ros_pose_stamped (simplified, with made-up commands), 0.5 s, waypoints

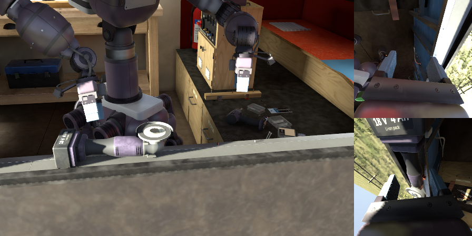R 448 -525 412, 42 -21 -88, -57 69 -44, 70. L 711 -78 432, 12 -20 -97, 52 -82 24, 72. Camera 1168 -1098 883, -52 72 -47, 81 59 1
right_pose: {position: {x: 0.4477, y: -0.5254, z: 0.4125}, orientation: {x: -0.351, y: 0.904, z: -0.182, w: 0.164}}
right_gripper: {position: 0.0700}
left_pose: {position: {x: 0.7106, y: -0.0782, z: 0.4318}, orientation: {x: 0.954, y: 0.276, z: 0.031, w: 0.115}}
left_gripper: {position: 0.0720}

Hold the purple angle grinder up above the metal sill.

right_pose: {position: {x: 0.4744, y: -0.5370, z: 0.3533}, orientation: {x: -0.329, y: 0.902, z: -0.252, w: 0.117}}
left_pose: {position: {x: 0.7108, y: -0.0789, z: 0.4318}, orientation: {x: 0.954, y: 0.276, z: 0.030, w: 0.115}}
